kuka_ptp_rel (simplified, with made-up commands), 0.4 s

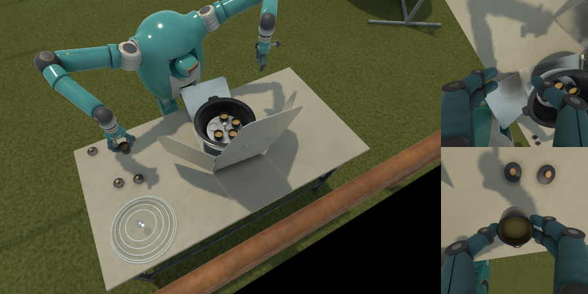R joints 86 120 -93 123 -81 65 -51, 295 -481 191, 2 0 -100, -33 -95 0, 43, tips 0 -30 145, 12 30 146, -12 30 146. L joints 113 93 -86 117 -69 90 12, 386 312 333, 0 0 -100, 82 -58 -1, 51, tips 0 35 146, 12 -33 147, -12 -34 147. Torso joints 468. Base. Camera 1067 -485 1185, -41 32 -85, 62 79 0

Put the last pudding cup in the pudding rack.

R: PTP_REL {A1 4.33, A2 -8.87, A3 11.06, A4 10.69, A5 1.63, A6 8.86, A7 11.06}
R: GRIP(28.7)
L: GRIP(51.7)
